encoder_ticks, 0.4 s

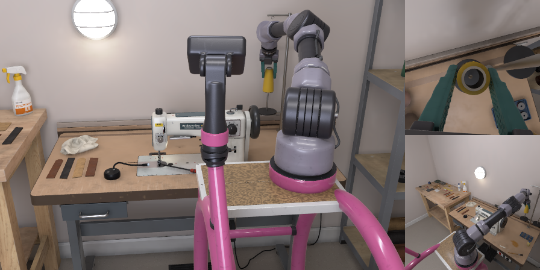R joints 20 68 40 47 142 -61 53, 1102 -216 281, 42 -16 -89, -34 -94 0, 41. Camera -789 278 822, 91 -9 -40, -10 -100 0
2274,2817,2500,2581,3669,1351,2651,41

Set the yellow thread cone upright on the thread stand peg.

2271,2850,2480,2595,3634,1408,2658,37
